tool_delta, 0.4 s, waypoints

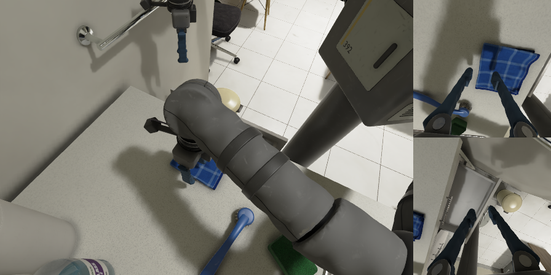R -58 467 606, 0 100 0, -13 0 99, 32. L -5 515 212, 0 100 0, 47 0 89, 49. Camera 1471, 4 86 51, 100 -5 0

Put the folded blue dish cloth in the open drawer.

R500500500 L501499538492500503500
